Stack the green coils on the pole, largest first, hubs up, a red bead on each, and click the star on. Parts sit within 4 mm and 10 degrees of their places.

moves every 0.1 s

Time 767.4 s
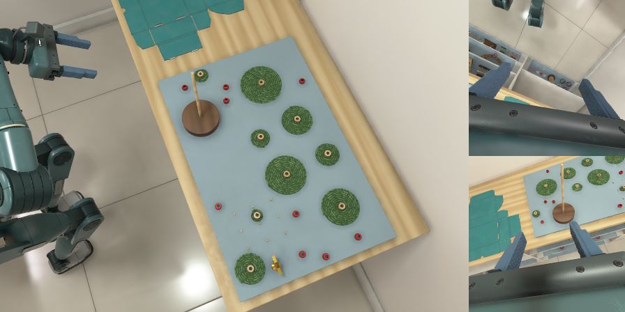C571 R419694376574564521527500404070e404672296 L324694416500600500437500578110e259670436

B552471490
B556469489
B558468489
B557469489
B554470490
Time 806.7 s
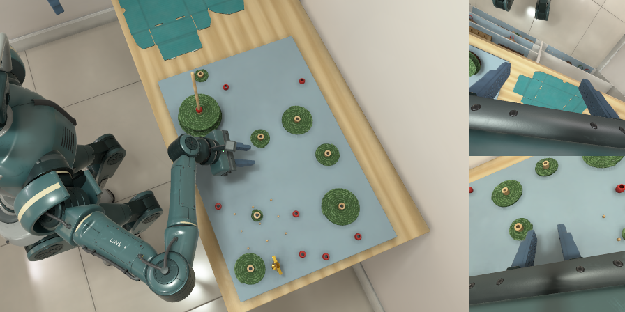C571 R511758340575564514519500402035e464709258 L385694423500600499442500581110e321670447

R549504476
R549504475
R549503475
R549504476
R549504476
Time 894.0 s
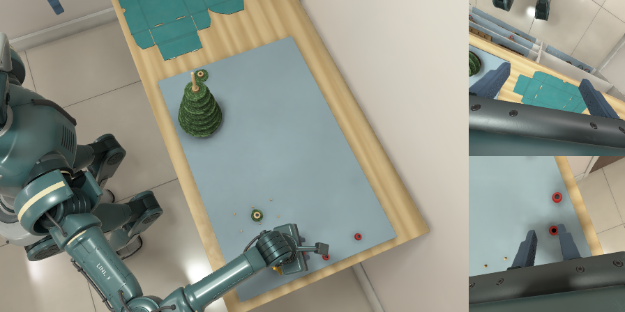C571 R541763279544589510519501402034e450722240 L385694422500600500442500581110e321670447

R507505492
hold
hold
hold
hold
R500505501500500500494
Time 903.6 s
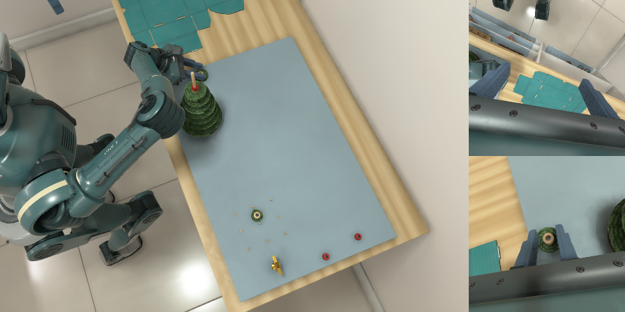C571 R473768414576564514519500402029e456699344 L385694423500600500442500581110e321670447

R500506500
hold
hold
hold
R500500500500500500472
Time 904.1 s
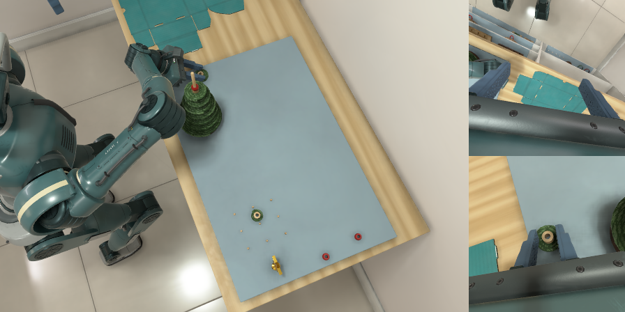C571 R473770414576564514519500402029e456700345 L385694423500600500442500581110e321670447

hold
hold
hold
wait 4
R500493500
R500483499
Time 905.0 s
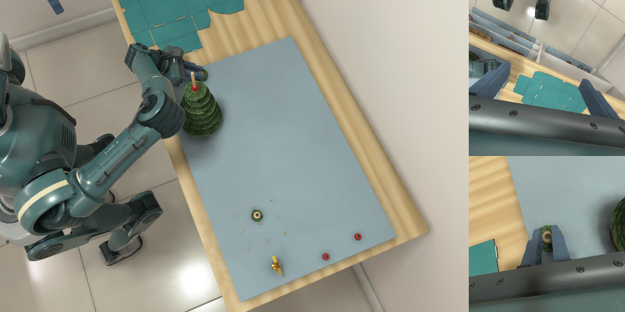C571 R473769414576564514519500402016e456699345 L385694423500600499442500581110e321670447

R500468497
R500457494
R501450488e499470478
R501448484e498469475
R501448481e499471472
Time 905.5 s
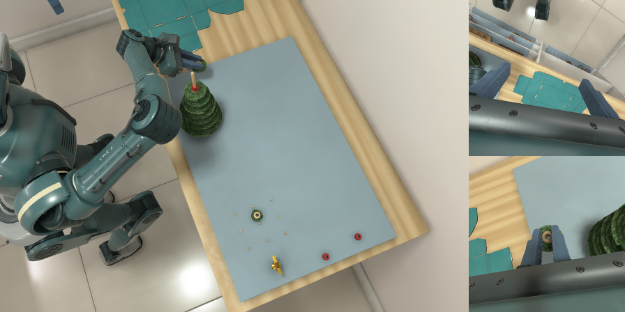C571 R473747409576564515519500402016e456687335 L385694423500600499442500581110e321670447

R501449480e499474471
R501450480e497476471
R501450480
R501449480
R501449479
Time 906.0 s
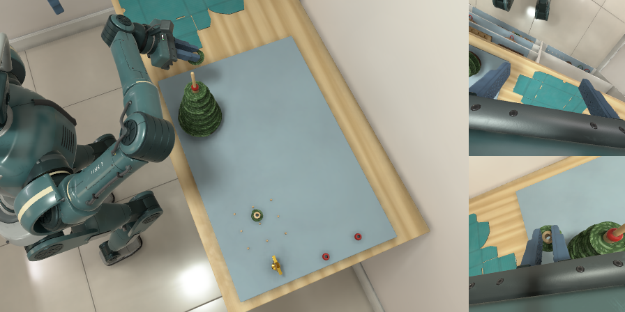C571 R473720399575564515519500402016e455675320 L385694423500600499442500581110e321670447

R501451476
R501455473
R501464470
R501474468
R501488468
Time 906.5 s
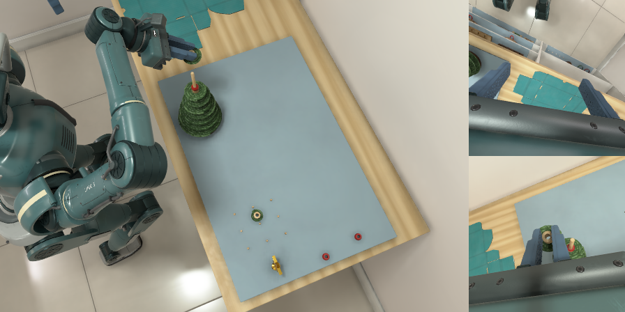C571 R473700384575564515519501402016e453669304 L385694423500600499442500581110e321670447

R501498472e501499473
R501507483
R501510493
R500511499
R500509500
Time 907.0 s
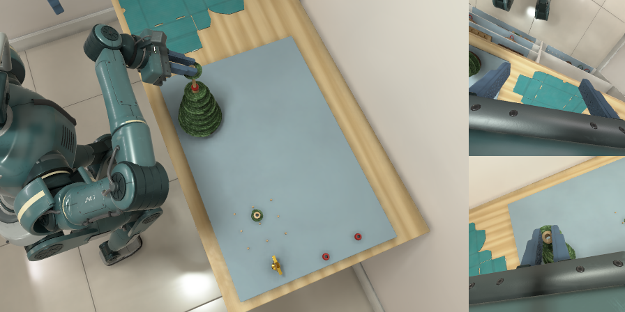C571 R473702376575564515519500402016e455670297 L385694423500600499442500581110e321670447

R500508500
R500506500
R500504500
hold
hold
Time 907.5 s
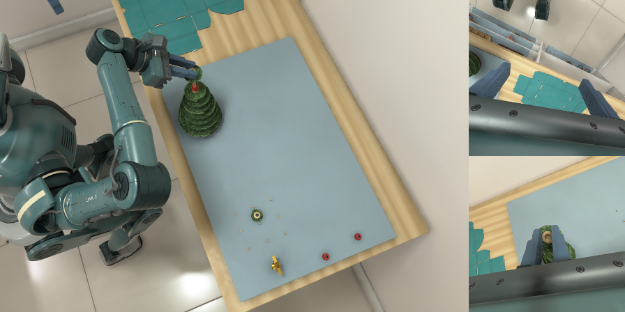C571 R473705376575564515519500402016e455670297 L385694423500600499442500581110e321670447

hold
R500507500
R500516500
R500525500
R500529500
R500524500
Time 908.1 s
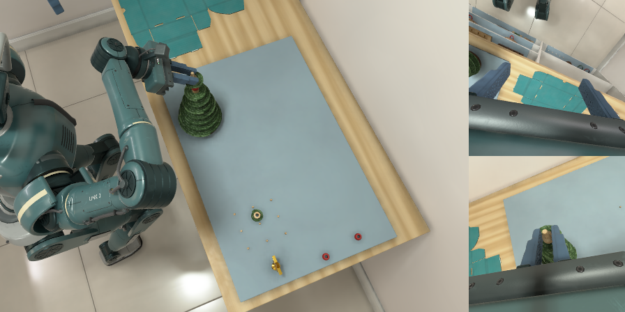C571 R473714376575564515519500402016e458673298 L385694423500600500442500581110e321670447

R500516500
R500509500
R500505500500500500518
R500502500
hold
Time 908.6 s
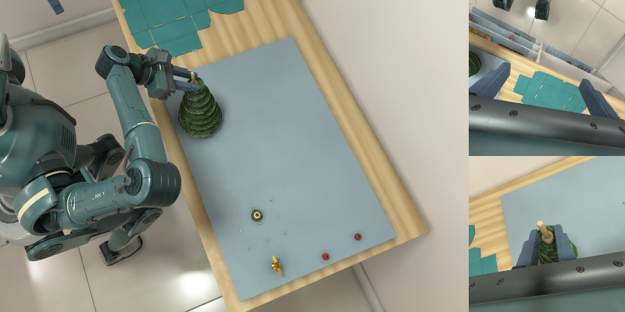C571 R474719376575564515519500402029e459674299 L385694423500600500442500581110e321670447

hold
hold
hold
R493497498
R487494496e493492499
R484493491
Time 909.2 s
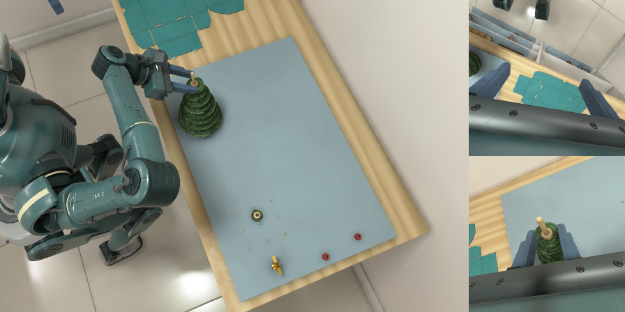C571 R471718375575564515519500402034e458673299 L385694423500600499442500581110e321670447

R487494484500501500500
R496498473500502500500
R508502463500503500500
R519507456500504501500
R527511454500504501500e505523450
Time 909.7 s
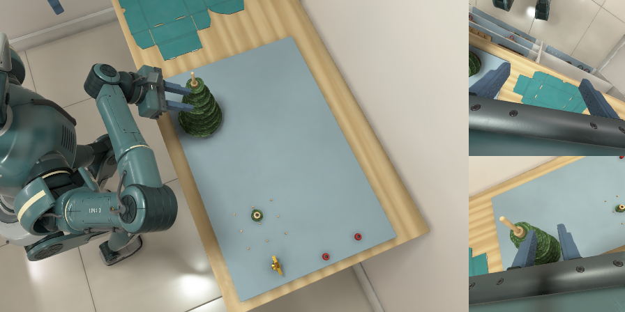C571 R471717360576564512515501401034e459676285 L385694423500600499442500581110e321670447

R531513454500504500500e503527449
R533514456500504500500e502532451
R534515457500504500500e500537454
R536516458499504500500e496538457
R537517459499504500500e493538461
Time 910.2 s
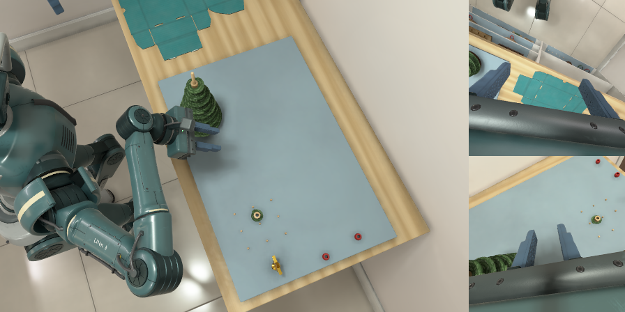C571 R489725337576565507509501400034e459693259 L385694423500600499442500581110e321670447

R537517461500505499500
R538519462500505499500
R539521464500505500500
R540522465500505500500
R540522467500505500500
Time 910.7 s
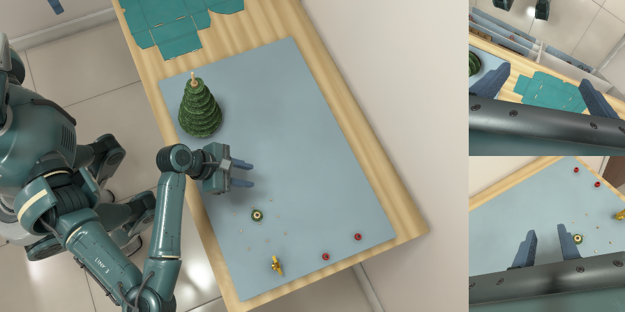C571 R509736317576565501500501400034e454712244 L385694423500600499442500581110e321670447

R540523467500505500500
R540523467500505499500
R540523467500504499500
R539522467500504500500
R539521466500504500500
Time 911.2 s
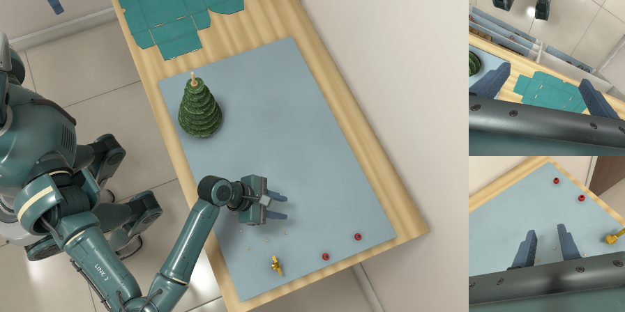C571 R530748300576565494492501400034e450721239 L385694423500600499442500581110e321670447

R539521466500503499500
R539521466500503499500
R539521466500503500500
R538520467500503500500
R535518469
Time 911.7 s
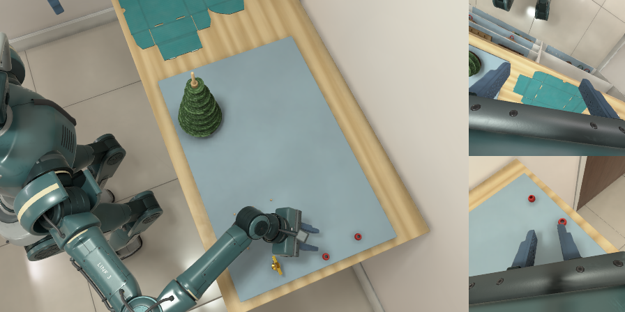C571 R548758283575565490487500401034e450721240 L385694423500600500442500581110e321670447

R527513477500502499500
R518508486
R509503495
R503500499501500500500
hold
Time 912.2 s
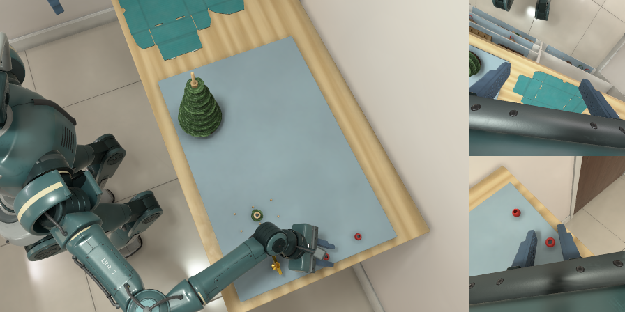C571 R559764274576564488484500401034e453720242 L385694423500600500442500581110e321670447

hold
R500500501
hold
R500500502
hold
hold
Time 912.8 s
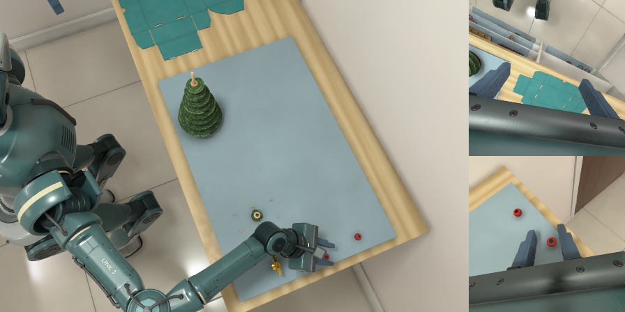C571 R559764274576564488484501401034e453720243 L385694423500600500442500581110e321670447

hold
R500506500500500500494
R500511500
R500515499
R500515500
R500513500
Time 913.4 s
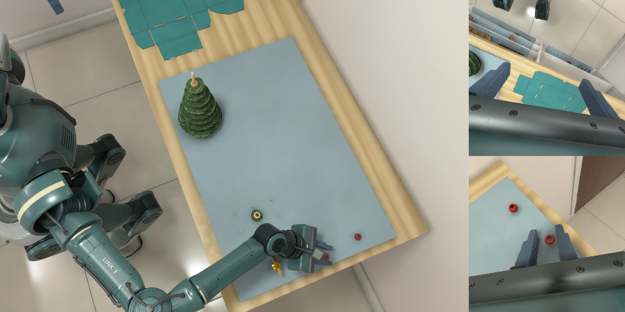C571 R559769274576564488484501401028e454721243 L385694423500600500442500581110e321670447

R500509500
R500506500
R500503500
R500501500
hold
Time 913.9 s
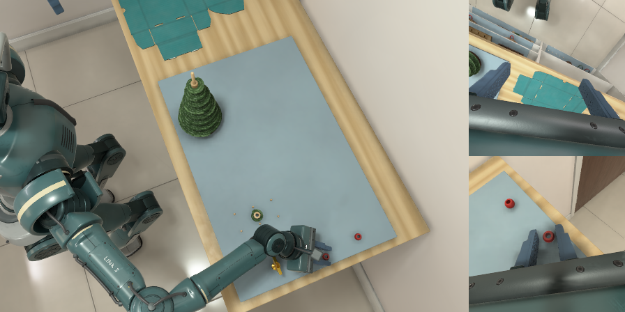C571 R559772274576564488484501401028e454721243 L385694423500600500442500581110e321670447

R500500500500500500472
hold
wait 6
R500500499
hold
hold
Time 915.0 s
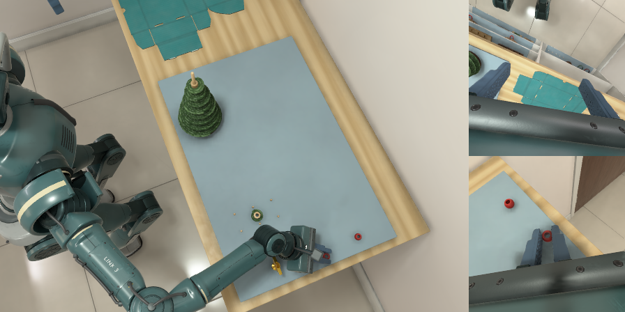C571 R559772274576564488484501401017e454721243 L385694423500600500442500581110e321670447

hold
R499494501
R497487504
R490479513500498500500
R481475522500496500500
R475471531500494500500
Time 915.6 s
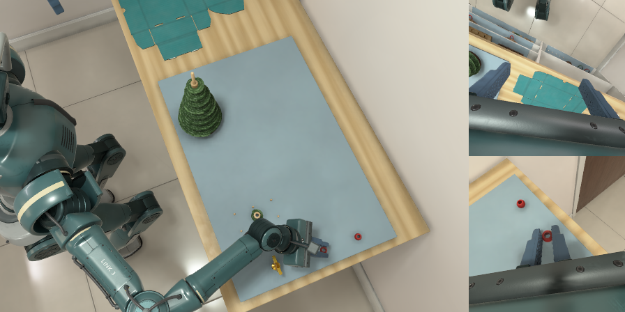C571 R556766278576564490486501401017e452721241 L385694423500600500442500581110e321670447

R471470536500493500500
R470471538500493500500
R469473538500493501500
R469473538500493501500
R468473539500494500500
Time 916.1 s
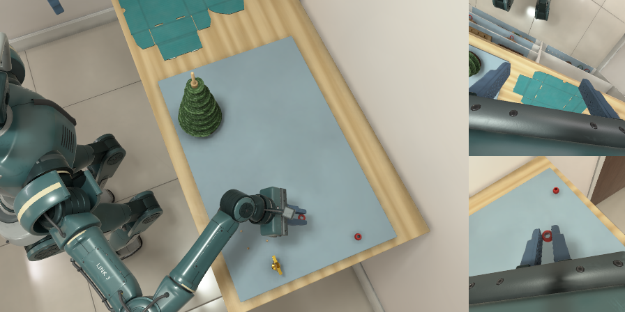C571 R539749298576565500500500400017e450721240 L385694423500600500442500581110e321670447

R468475539500496500500
R468475539500497500500
R468475539500497500500
R468476539e514479518
R468476539500498501500e515475522
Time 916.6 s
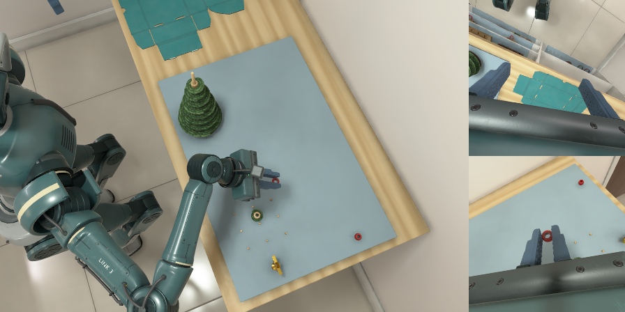C571 R522736319577564505506500400017e456714246 L385694422500600500442500581110e321670447

R468475539500497501500e514473524
R467476538500497500500e513473526
R467476538500497500500
R467475539500497500500
R468475539
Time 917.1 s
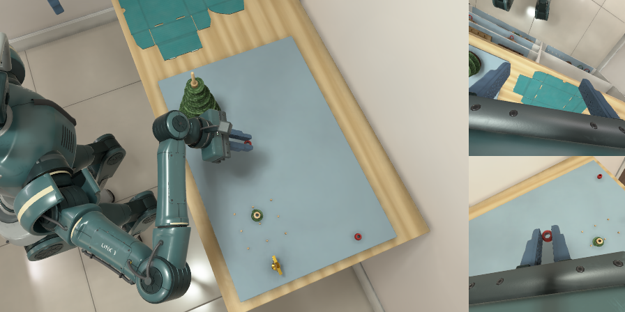C571 R504723339576564508511500401017e463700261 L385694423500600500442500581110e321670447

R468476539500498500500e505468537
R468477539500497500500
R467476539500497500500
R467476539500497501500
R467477540500497500500
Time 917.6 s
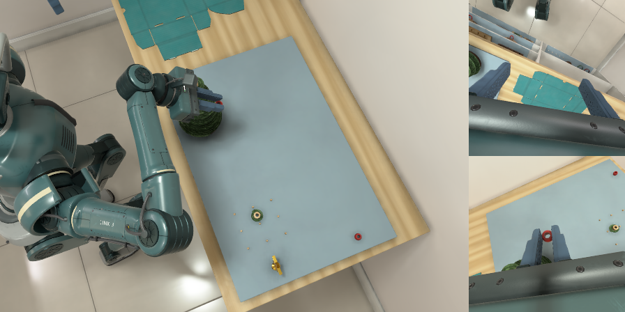C571 R487710359576564511515500401017e464685281 L385694423500600500442500581110e321670447

R468478539501497500500e490474540
R471481534501497500500
R476486528
R485496518500499500500
R493504509
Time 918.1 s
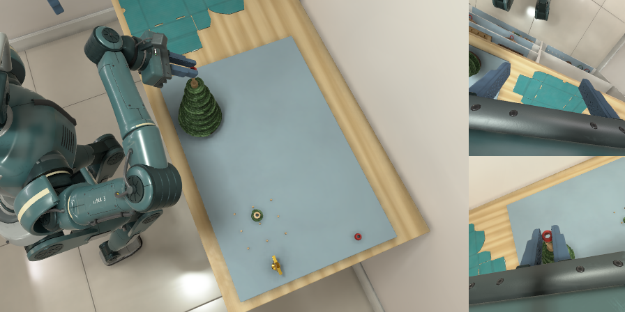C571 R473702375575564514518500402017e459675298 L385694423500600500442500581110e321670447

R498509502
R500509500
R501508500
R501506500
R500504500
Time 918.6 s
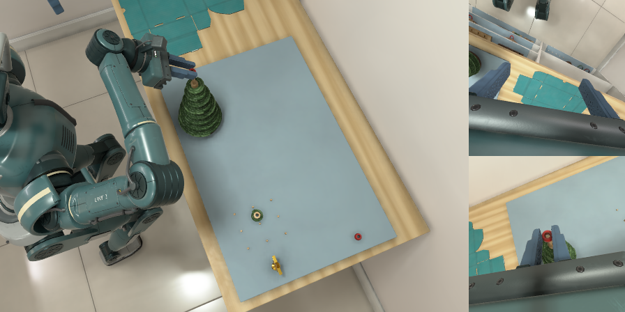C571 R473706376575564514518500402017e460676299 L385694423500600500442500581110e321670447

hold
hold
hold
R500506500
R500512500
R500518500
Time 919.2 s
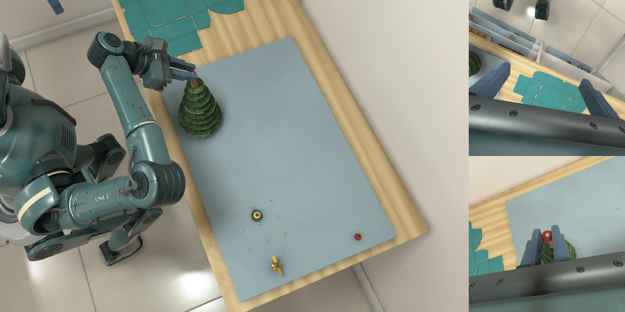C571 R473709376575564514518500402017e461677299 L385694423500600500442500581110e321670447

R500520500
R500517500
R500512500
R500507500
R500504500500500500518
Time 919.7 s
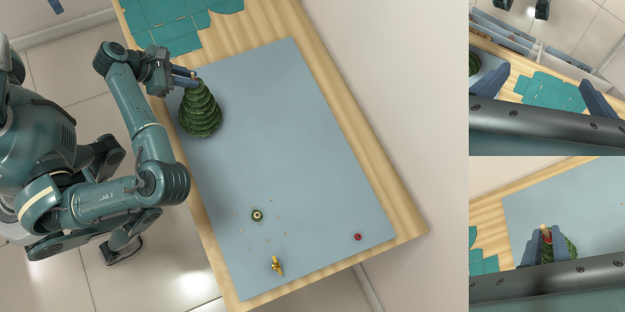C571 R473716376575564514518500402017e463680300 L385694423500600499442500581110e321670447

R500502500
hold
hold
hold
hold
R493497498
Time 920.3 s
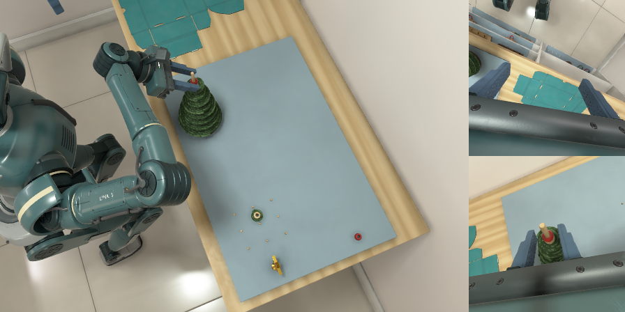C571 R473717376575564514518500402035e463680300 L385694423500600500442500581110e321670447

R486494496e494491499
R484494490e490486494
R487497483500502500500e489485487
R496503471500504500500e494494477
R505510460500506500500e501505468
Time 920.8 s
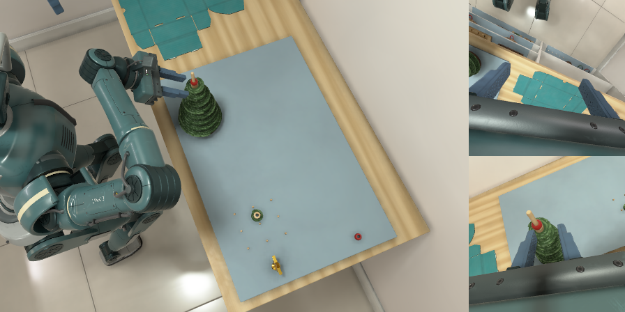C571 R467715369576564513516500401035e459675295 L385694423500600499442500581110e321670447

R514516453500507501500e506515460
R520521452500507501500e507521457
R525524454500507500500e506526458
R527527456499508500500e505529460
R529529459499508500500e503532462
